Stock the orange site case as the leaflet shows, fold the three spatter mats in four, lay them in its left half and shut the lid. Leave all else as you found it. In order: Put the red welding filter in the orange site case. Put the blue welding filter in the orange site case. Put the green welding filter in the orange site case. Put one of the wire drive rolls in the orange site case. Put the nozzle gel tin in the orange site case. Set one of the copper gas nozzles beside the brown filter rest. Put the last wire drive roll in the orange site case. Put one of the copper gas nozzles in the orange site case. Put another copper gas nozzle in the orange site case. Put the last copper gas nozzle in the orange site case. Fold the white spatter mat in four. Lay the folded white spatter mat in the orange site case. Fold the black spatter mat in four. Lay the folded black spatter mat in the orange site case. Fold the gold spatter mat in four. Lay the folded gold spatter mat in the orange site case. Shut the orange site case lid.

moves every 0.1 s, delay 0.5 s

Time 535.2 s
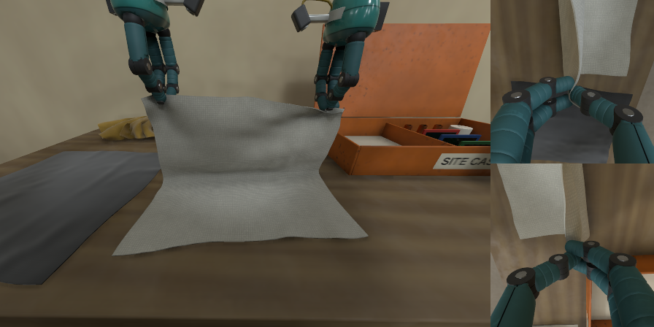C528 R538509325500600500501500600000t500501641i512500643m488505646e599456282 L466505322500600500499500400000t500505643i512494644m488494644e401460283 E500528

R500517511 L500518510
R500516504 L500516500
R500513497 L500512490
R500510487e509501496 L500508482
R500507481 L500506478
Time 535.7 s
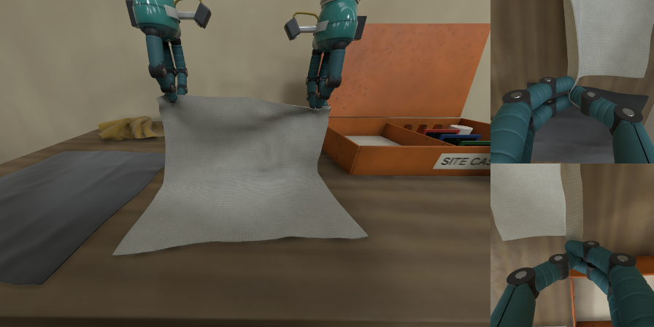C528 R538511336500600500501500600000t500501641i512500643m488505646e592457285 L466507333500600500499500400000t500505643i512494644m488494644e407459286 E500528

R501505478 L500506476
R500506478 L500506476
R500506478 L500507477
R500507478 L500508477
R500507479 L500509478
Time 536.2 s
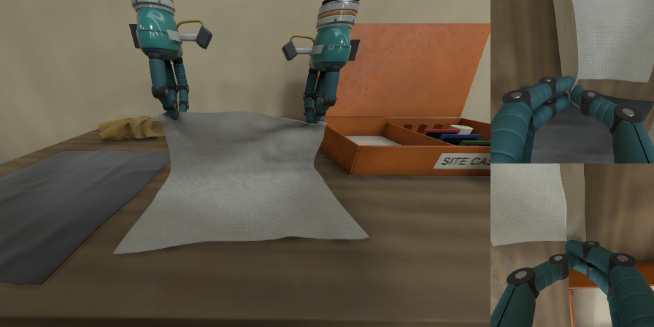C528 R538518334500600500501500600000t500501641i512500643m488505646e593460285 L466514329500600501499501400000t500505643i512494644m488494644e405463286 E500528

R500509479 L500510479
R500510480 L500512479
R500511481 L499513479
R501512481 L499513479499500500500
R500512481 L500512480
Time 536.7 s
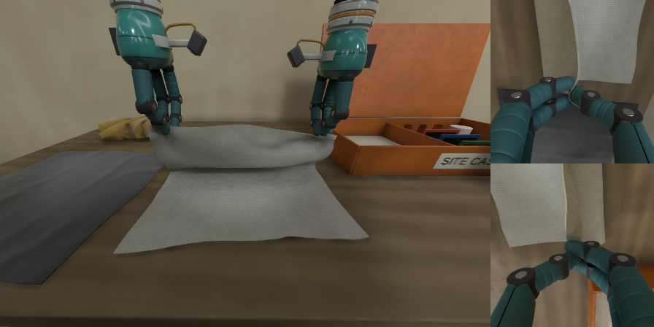C528 R538521323500600501501499600000t500501641i512500643m488505646e599461282 L466518316500600501499501400000t500505643i512494644m488494644e399465282 E500528

R500512481e505502496 L500513480
R500513481 L500513480
R500513482 L500514481
R500514482 L500516482
R501513485 L500515484
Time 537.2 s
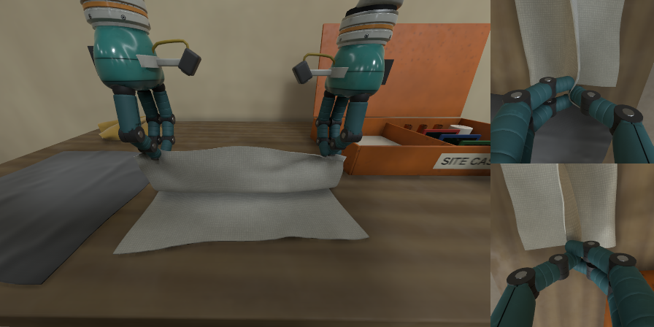C528 R538527312500600501501499600000t500501641i512500643m488505646e604464279 L465524305500600500499500400000t500505643i512494644m488494644e395468279 E500528

R500511488 L500513487
R500508491 L500510491
R500506494 L500507494
R500503497 L500503496
hold
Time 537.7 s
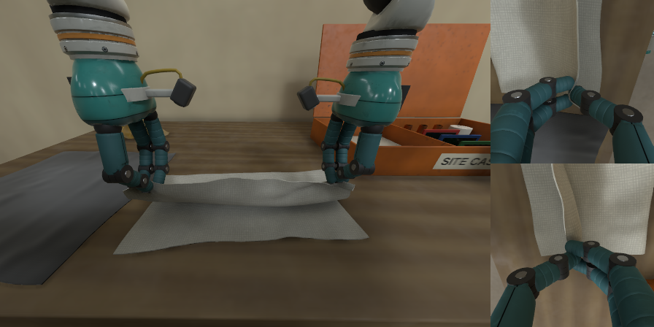C528 R538534302500600500501500600000t500501641i512500643m488505646e607467276 L465532295500600500499500400000t500505643i512494644m488494644e392472277 E500528

hold
hold
hold
hold
hold
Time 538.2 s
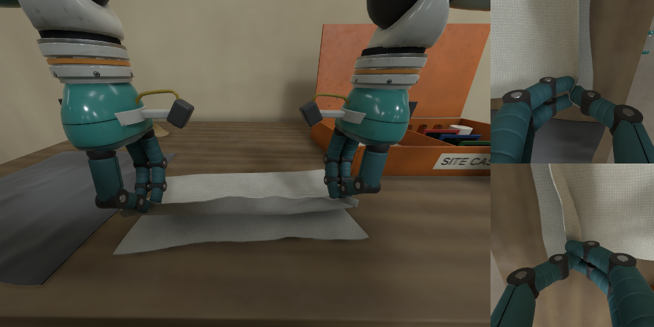C528 R538538298500600501501499600000t500501641i512500643m488505646e608469275 L465536291500600500499500400000t500505643i512494644m488494644e391475276 E500528

R500502499 L500502499
R500504497 L500505498
R500506495 L500507496
R500507495 L499508495
R500508495 L499509494
R499508494 L499509494
R499507494499500500500 L500509494
R500507495 L500509494
R500507495 L499509495
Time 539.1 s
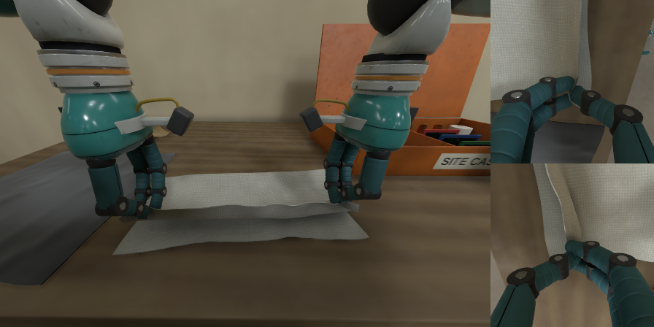C528 R538539297500600500501500600000t500501641i512500643m488505646e608470275 L465538290500600500499500400000t500505643i512494644m488494644e391476276 E500528

R500506496 L499507496
R500504497 L499505497
R500503498500500499500 L500503498
L500502499
hold
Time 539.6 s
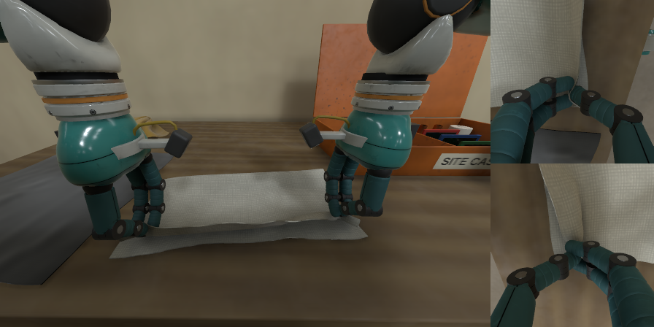C528 R538543294500600500501500600000t500501641i512500643m488505646e608472275 L465543287500600500499500400000t500505643i512494644m488494644e391479275 E500528

R500500500
hold
Rm500483491 Lt500482489i500514493
Rt500506495i500496497m500491494 L500500499t500490494i500507497m500507497
Rt500489502i500510502m500506499 L500500497t500506500i500494501m500494501
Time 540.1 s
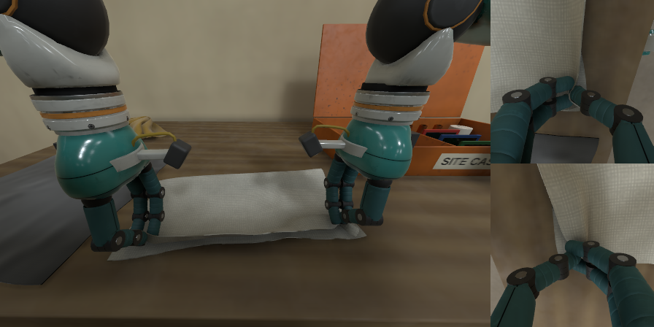C528 R538545293501600500501500600000t500501641i512500643m488505646e608473275 L465545285500600500499500400000t500505643i512494644m488494644e390480274 E500528

Rt500477504i500521503m500517501 Lt500517503i500485503m500484503
Rt500477505i500520503m500519502 Lt500519503i500483502m500483502
Lt500514503
Ri500509501 Lt500505501i500494501m500495501
Ri500506501m500502500 Li500499500
Ri500505501
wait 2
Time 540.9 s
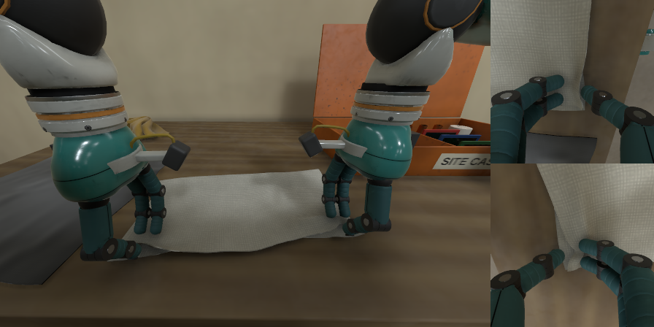C528 R538545293501600500501500600021t500480645i512518646m488519646e608473275 L465545284500600500499500400024t500521645i512480646m488480646e390480274 E500528

R500495499t500498500i500504500m500502500 L500495498500499500500t500502500i500498500m500498500
R501490499500499501500t500495500i500506500m500505500 L500490497t500503500i500496500m500497500
R501484499500498501500t500494500m500505500 L499484497500499500500t500506500i500494500m500494500
R501480498500497500500i500502500m500504500 L498480499500497500500t500503500i500497500m500497500
R503478499500496500500t500496500i500502500m500505500 L497478503500495500500t500505500i500495500m500495500
R504478499500495500500t500496500i500502500m500505500e505483497 L495478506499494500500i500497500
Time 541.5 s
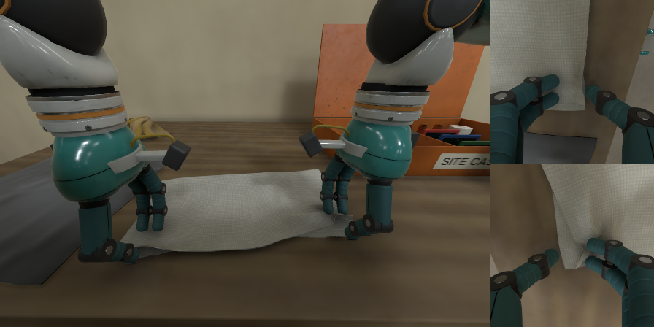C528 R538545293501600500501500600030t500476645i512525647m488523646e608473275 L465545285500600500499500400029t500524646i512478647m488477647e390480274 E500528

R504478500500493500500t500496500i500503500m500505500 L495478507499494500500t500505500i500494500m500494500
R504479500500493500500t500496500i500503500 L495478508500494500500t500503500i500497500m500497500
R504482500500494500500t500496500i500503500m500503500 L495482507500494501500t500504500i500495500m500496500
R504484500500495500500i500503500m500503500 L496484507500495500500i500497500
R502488500500496500500t500498500 L498488505500496500500t500503500i500497500m500497500
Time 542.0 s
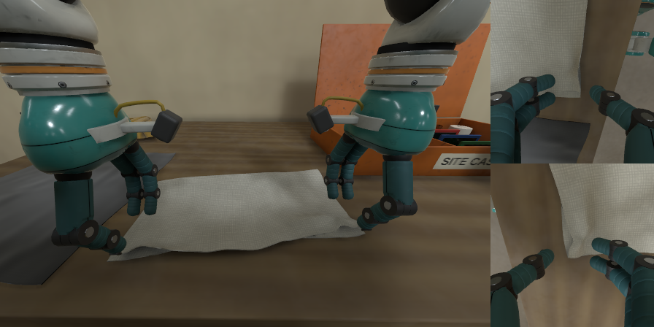C528 R538537292500600500497500600042t500470645i512530647m488529646e610468274 L464537284500600501504501400040t500529646i512472647m488472647e389475274 E500528

R501492500i500502500 L498492503
R501495500 L499496502500499500500
hold
hold
hold
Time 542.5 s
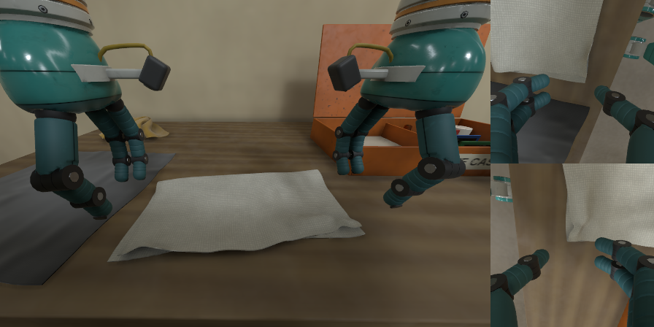C528 R541526292500600500486500599052t500464645i512534647m488534646e612461272 L461526288500600500515500401051t500535646i512466647m488467647e387469273 E500528

R498501500500497500500 L501500503500497500500
R497501500500493500500t500499500m500501500 L502501507500494500500t500501500i500499500m500499500
R495501500500490500500 L503501512500491500500
R493501499500488500500 L504501514500488500500
R493502499500487500500 L504502515500487500500e507498506
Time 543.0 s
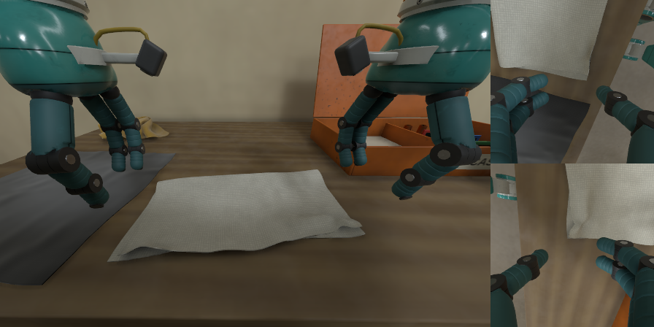C528 R541524292500600500484500599054t500464645i512535647m488535646e612460272 L461524289500600500517500401054t500536646i512465647m488465647e387468273 E500528

R493502499500487500500i500501500 L504502516500487500500i500499500
R493502499500487500500 L505501516500487500500
R492501499500487500500 L505501516500487500500
R493501498500487500500 L504502516500487500500
R493501498500487500500t500499500i500501500m500501500 L504501516500487500500t500501500i500499500m500499500
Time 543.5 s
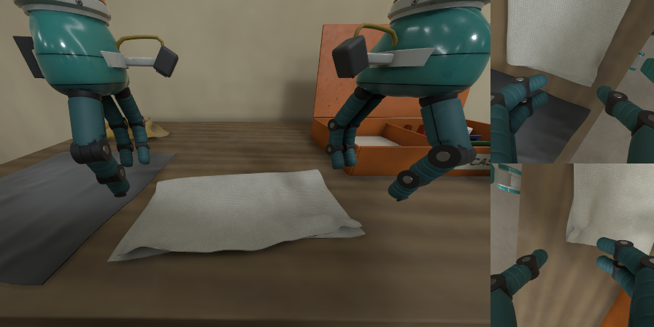C528 R538524292500600500468500595055t500463645i512535647m488536646e611461273 L462524294500600500532500405056t500537646i512464647m488464647e389468275 E500528

R493502499500487500500 L504501516500487500500
R493502499500487500500e494499504 L504501516501487500500
R493502499500487500500e494498504 L504502516501487500500
R492501499500487501500t500499500i500501500m500501500 L505501516500487500500t500501500m500499500
R493502499500487501500 L505502516500487500500
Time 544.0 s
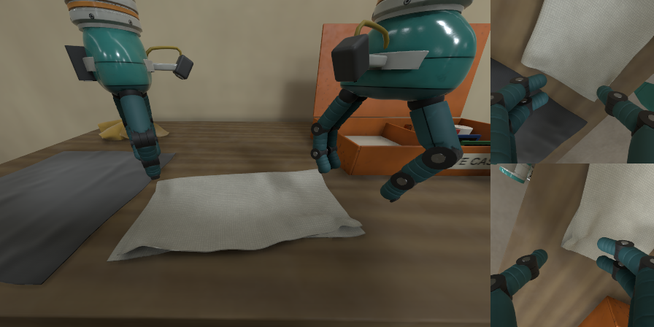C528 R535525291500600500446500584056t500463645i512536647m488536646e607462276 L465525303500600499554499416056t500537646i512464646m488464647e393468278 E500528

R493501499500487500500 L505501515500487500500
R490502499500487500500 L507502513500487500500
R487503500500487500500 L511503511500487500500
R485504500501487500500 L515504509500487501500
R484505500501487500500 L517505507499487501500
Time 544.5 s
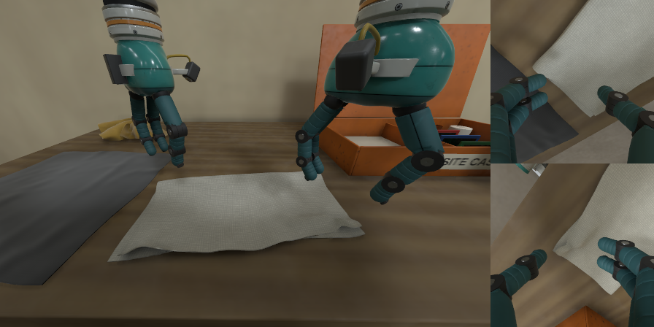C528 R530526290500600500427500568058t500462645i512537647m488537646e604463278 L467526312500600499573499432058t500538646i512463646m488463647e398470281 E500528

R483505500501487500500 L518505506499487500500
R482505501501488500500 L518505506499488500500
R482504501501488500500 L518505506500488500500
R482505500501487500500 L518505506500487500500
R482505500501487500500 L518505505499487500500
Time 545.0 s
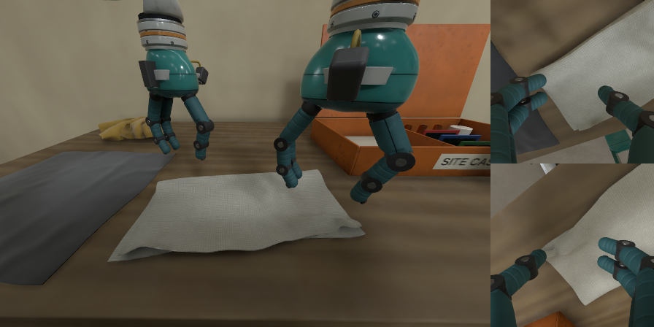C528 R524527290500600501412500548058t500462645i512537647m488537646e599464282 L473527318500600499588500452058t500538646i512463646m488463647e404471285 E500528

R482505501501487500500 L518505505499487500500
R482504501501487500500 L518504506499487500500
R482505500502487500500 L519504506499487500500
R483505500502487500500 L518505506499487501500
R484506501501487500500 L517507506499488501500
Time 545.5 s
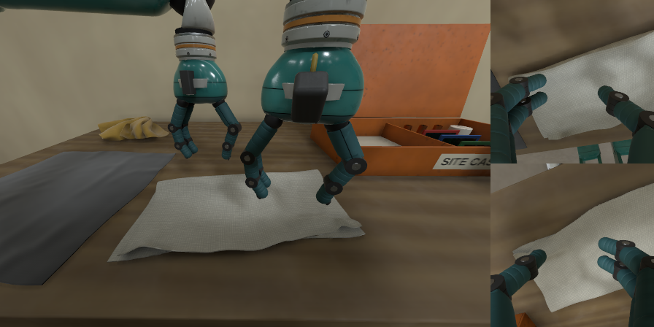C528 R515530291500600502404499528058t500462645i512537647m488537646e589467286 L482530321500600497596499472058t500538646i512463646m488463647e414473288 E500528

R486512501501490500500 L515512504500490500500
R489519501501493500500e488507502 L512518502500492500500
R493523501500496500500 L507523500
R497524502 L503524499
R499521501 L501521498
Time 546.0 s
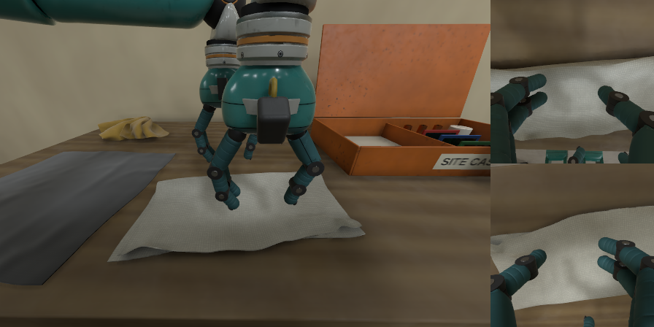C528 R505533291500600504400500501058t500462645i512537647m488537646e579469290 L493533324500600495600500499058t500538646i512463646m488463647e425475291 E500528

R499515501 L500515499
L500508499
R500503500
Li500498501
hold
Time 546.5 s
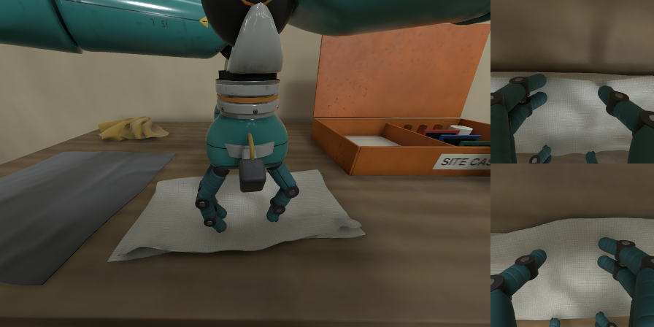C528 R500543292500600505400500492058t500462645i512537647m488537646e574474290 L497542324500600494600500508058t500538646i512463646m488463647e431480291 E500528

hold
Li500499500
hold
R500501500 L500501500500499500500
R500503500 L500503500
R500504500 L500504500
R500504500 L500504500
R501504500 L500504500
L500504500i500499500
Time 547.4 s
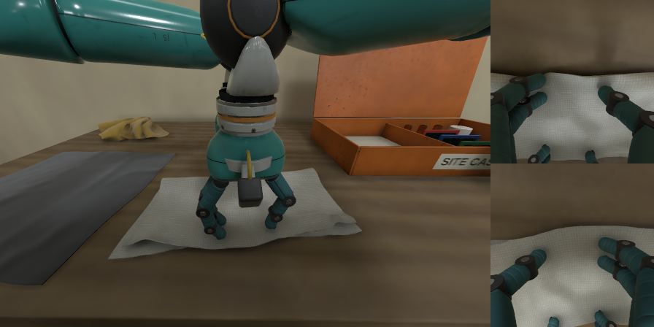C528 R500547292500600505400500492058t500462645i512537647m488537646e573476290 L497546324500600495600500508059t500538646i512463647m488463647e431482290 E500528

Ri500501501 L500504500
Lt500499500
Rt500508499i500495500m500494500 Lt500493499i500505500m500505499
Rt500515498i500489499m500489499 Lt500486497i500510499m500511498
Rt500520496i500484498m500485498 L500503500t500482496i500514498m500515497
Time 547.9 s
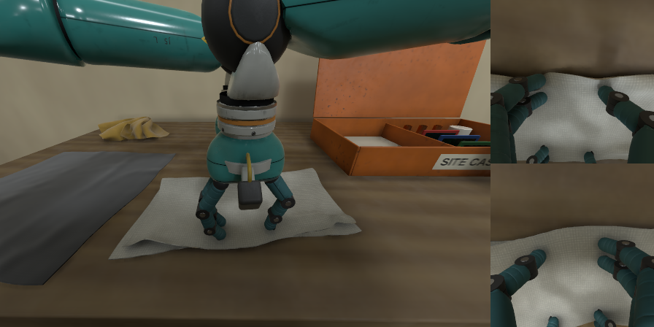C528 R500547292499600505400499492058t500461645i512537646m488537646e574477290 L497547324500600495600500509059t500538646i512462646m488463647e432483290 E500528

Rt500517496i500484498m500486497 Lt500484496i500515498m500514498
Rt500509498m500491499 Lt500491498i500511499
Rt500502500i500494500 Lt500497501i500506501m500504501
R501503501t500498502i500497501m500499501 L500502500t500501502
Ri500499502 L500503500t500502502
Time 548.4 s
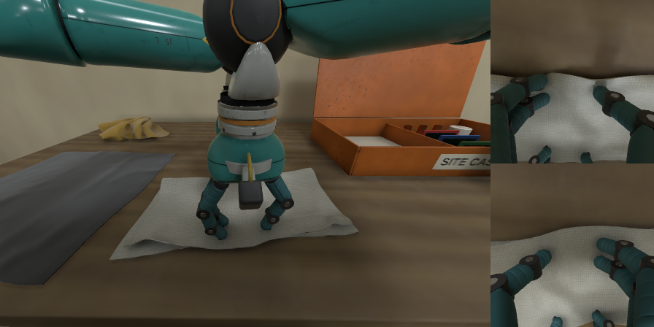C528 R500547292499600505400499492044t500471644i512533645m488530646e574477290 L497548324500600495600501509045t500529644i512467645m488469646e432483291 E500528

Rt500497502i500500502m500502501 L501504500i500501501m500500501
R501504501t500497502m500502501 L501504500t500502501i500500501m500499501
hold
Ri500501502m500501501 Lt500502501i500500501m500499501
Rt500495502i500503502m500503501 Lt500503501i500498501m500497501
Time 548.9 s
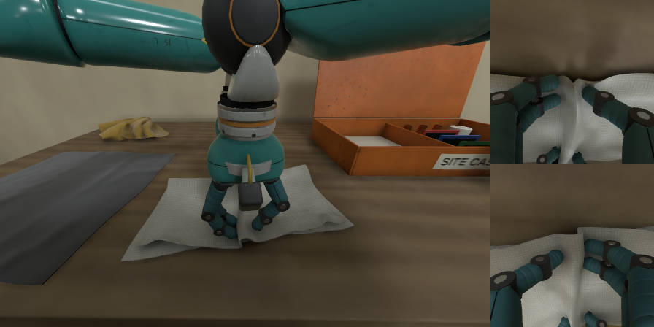C528 R500548292499600505400499492021t500481643i512520644m488519645e574477290 L497548324500600495600500509024t500520643i512478645m488480645e432483290 E500528

R502504501t500492502i500507502m500506501 Lt500506501i500495501m500493501
Rt500490502i500509502m500508501 Lt500508501i500493501m500491501
R501504500t500490501i500510501m500507500 L500503500t500508501i500493502m500491501
R501503500t500490501i500510501m500506500 Lt500507501i500492502m500492501
Rt500491501i500510502m500505500 Lt500506500i500493502m500493501
Rt500492501i500510502m500504500 L499504500i500492502m500494501
Rt500499501i500504502m500499501 Lt500501500i500496502m500497501
R500504500t500507499i500497500m500495499 Lt500491499i500504500m500505500
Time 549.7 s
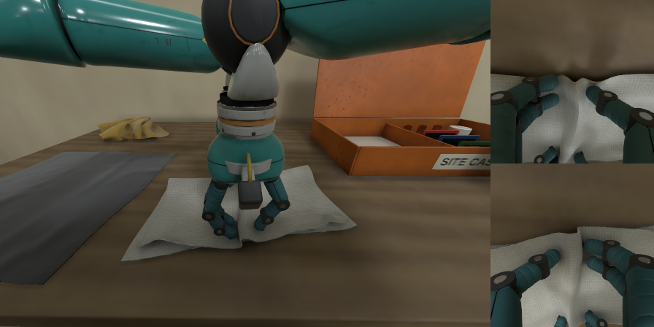C528 R500548292499600505400500492029t500477645i512522645m488525646e574477290 L497548324500600495600500509032t500525645i512476645m488477646e432483291 E500528

Rt500517496i500489498m500487497 Lt500481496i500511498m500513498
Rt500525491i500482495m500481494 Lt500474491i500518495m500519495
Rt500522492i500482495m500482495 Lt500478492i500518495m500518495
Rt500512496i500488498m500489498 Lt500489497i500511498m500511498
Rt500501502i500496501m500497501 Lt500500502i500504501m500502501
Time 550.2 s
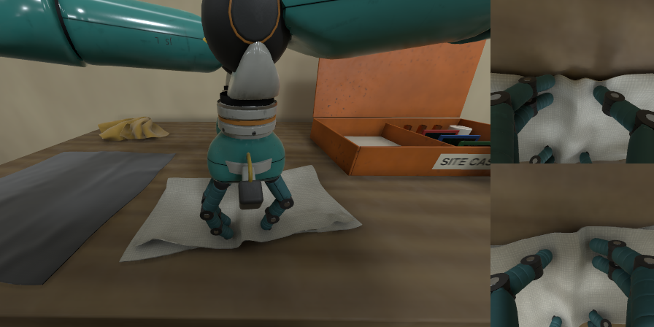C528 R500547292499600505400500492043t500469645i512527646m488531646e574477290 L498548324500600495600500509044t500533645i512473646m488471646e432483291 E500528

R500502500t500496504i500501502m500501502 L500503499t500503503i500502501m500499502
R500504500t500495504i500502502m500502502 Lt500504503i500501501m500498502
Rt500495504i500503503m500503503 L500504500t500504503i500500501m500497502
Rt500495503i500504503 L500505500t500504503
Ri500504503m500503502 Li500499502m500497502
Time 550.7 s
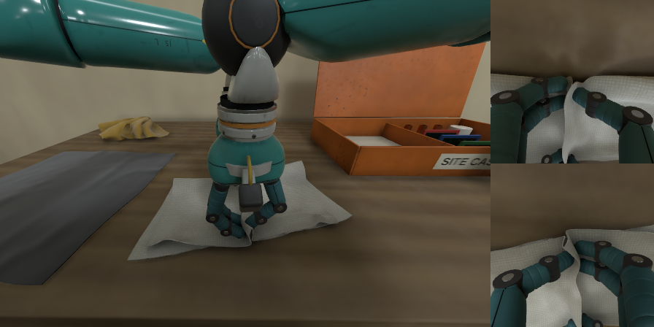C528 R500548292500600505400500492000t500494638i512510641m488511642e574477290 L497548324500600495600500509004t500509639i512487643m488489642e432483290 E500528

Ri500504503 Lt500503501
Rt500494503i500506503m500505502 Lt500504501i500497501m500496501
Rt500490503i500510503m500508502 L500505500t500507502i500494502m500493502
R501504500t500488503i500512503m500510502 L500504500t500508502i500492502m500491502
Rt500488503i500513503m500510502 Li500491502
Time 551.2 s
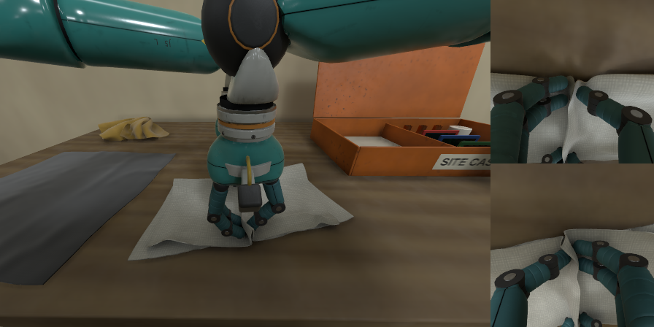C528 R500548292499600505400500492003t500490642i512509643m488511644e573477290 L497548324500600495600500509009t500513643i512487644m488488645e432483290 E500528

R501504500t500488503i500513504m500509502 Lt500507501i500491502m500491501
Rt500489503i500512504m500508502 Li500491502m500492501
R500504500t500489502i500512503m500507501 L499504499t500505501m500492502
R500504500t500495502i500507503m500503501 Lt500502500i500495502m500496501
Rt500504499i500499500m500496499 L499504500t500491498i500504500m500505499
R501503500t500514496i500492498m500488497 Lt500481493i500512497m500513496
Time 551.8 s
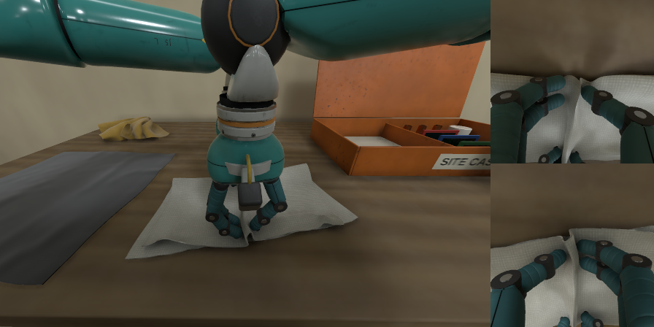C528 R500548292499600505400500492014t500484644i512514644m488517645e573477290 L497548324500600495600500509019t500520645i512484645m488483646e432483291 E500528

Rt500522491i500486495m500482494 Lt500474488i500518493m500519493
R501503501t500521491i500484495m500483494 Lt500479490i500517494m500517494
Rt500515494i500487496m500487496 Lt500487495i500513496
R500502500t500507497i500492498m500493498 L500503499t500491497i500511497m500508498
R500503500t500503500i500496500m500496500 Lt500492498i500509498
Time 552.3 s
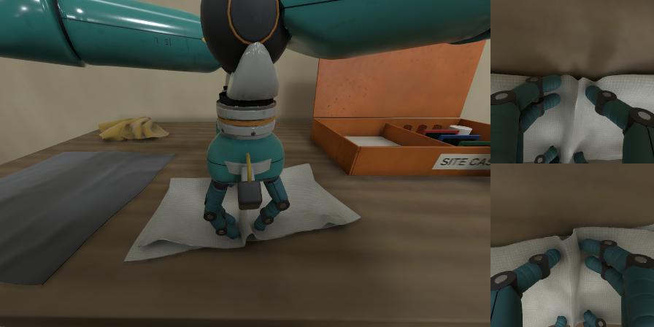C528 R500547292499600505400500492024t500478645i512518645m488522646e573477290 L497548324500600495600500509026t500523645i512480645m488480646e432483291 E500528

R500504500t500500501i500498501m500498500 L500505500t500495499i500507499m500506499
Rt500498502i500500502m500500501 L500505500t500498500i500504500m500503500
Rt500499501 Lt500497500i500505499m500504500
Rt500500501 Lt500495499i500506498m500505499
Rt500502500i500499501m500498500 Lt500492497i500509497m500507497
Rt500509496i500494498m500493497 Lt500484492i500515494m500514494
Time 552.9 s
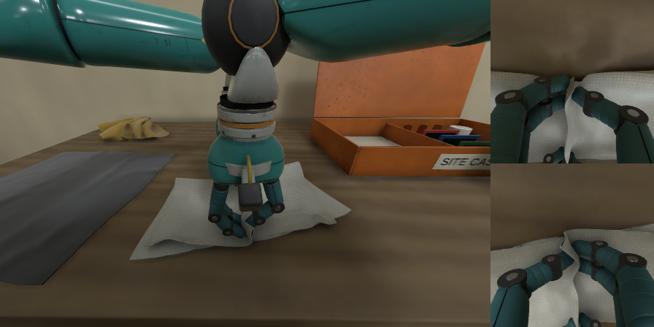C528 R500548292499600505400500492000t500494640i512508643m488509644e573477290 L497548324500600495600500509000t500507640i512490643m488490643e432483290 E500528

R501504500t500516492i500488495m500487494 Lt500483491i500516493m500515493
Rt500518490i500486494m500485493 L500504499
R501503500 Lt500483491i500517493
hold
hold
R501504500 L500504500
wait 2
R501499500 L500499500
R501494500 L500494500
R500486499i500485494 L500487500500501500500m500515493
R500480499t500518490 L500480500m500516493
R500478500 L499478501
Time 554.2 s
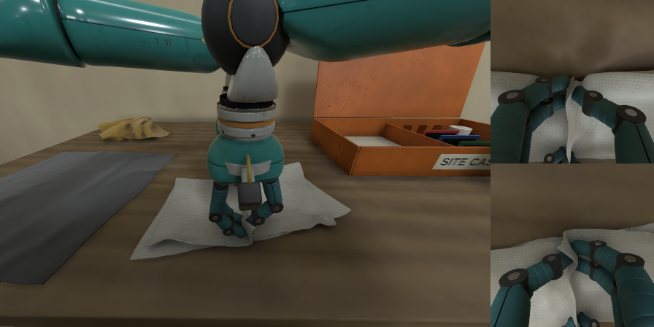C528 R500548292499600505400500492000t500494642i512507644m488507644e573477290 L497548324500600495600500509000t500507642i512490645m488491644e432483290 E500528

R500479500m500486493 L499479501t500482490
R500479501i500485493 L500479502i500517492
R500480501 L500480502
R500480501 L500479503
R500479502 L500479503
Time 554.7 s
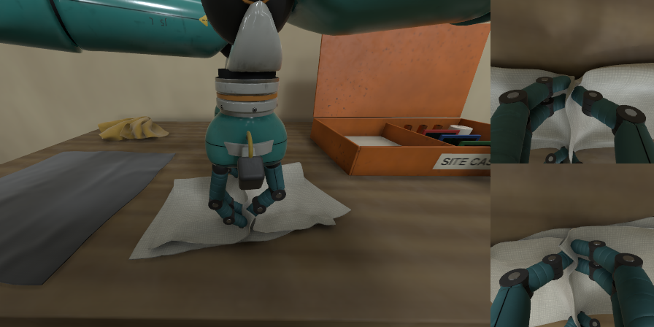C528 R500542292500600505400500492000t500494642i512506644m488507644e574474290 L497542324500600495600500508000t500507642i512490645m488491644e431480291 E500528

R500479502 L500479503
R500480502 L500479503
R500480502 L500480503
R500479502 L500479503
R500479503 L499479504
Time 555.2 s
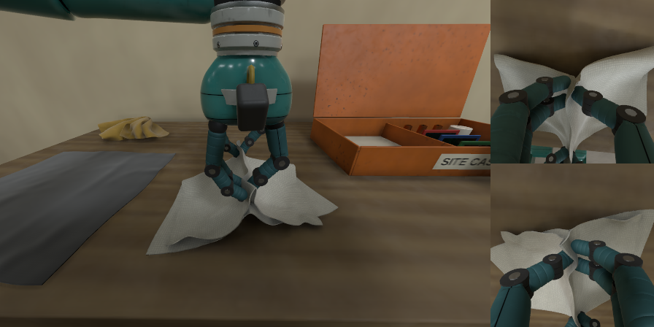C528 R500530293499600505400500492000t500494642i512507644m488507644e574468291 L497530325500600495600500508000t500507642i512490645m488491645e431474292 E500528

R500479503 L499479504
R500479502 L500479503
R500479502 L501479503
R500479502 L500479503
R500480502e498485499 L500480503
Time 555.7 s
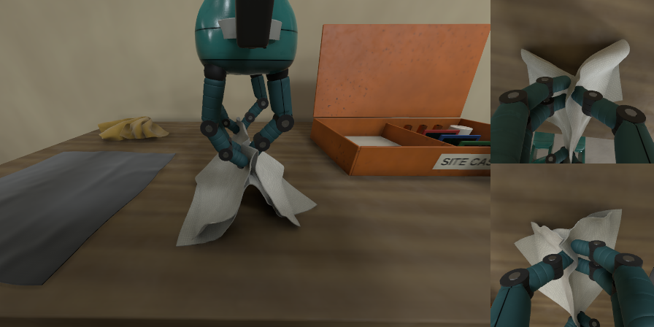C528 R500518294500600505400500492000t500494642i512507644m488507644e575461291 L497518326500600495600500508000t500507642i512490645m488491645e431468293 E500528

R499482502 L500482503e502486500
R500485501 L500484503500501499500e500483499
R500489501 L500488502
R500492501 L500491501500500500500
R500496500
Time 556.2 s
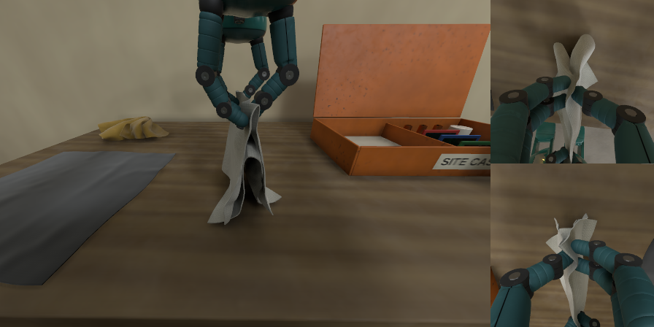C528 R500506296500600505400500492000t500494642i512507644m488507644e574455291 L497506327500600495600500508000t500507642i512490645m488491645e433461293 E500528

L500499501
hold
hold
hold
hold
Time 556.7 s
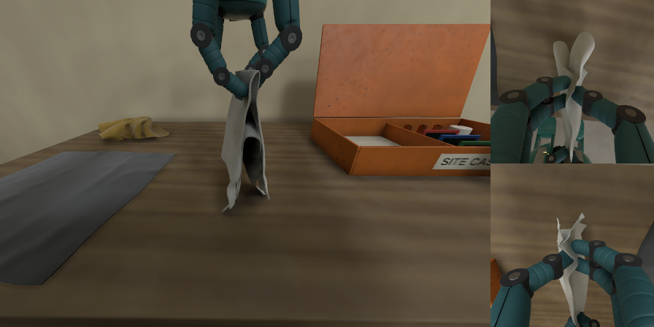C528 R500500297500600505400500492000t500494642i512507644m488507644e574450290 L497500328501600495600500507000t500507642i512490645m488491645e434455293 E500528

hold
hold
hold
hold
hold
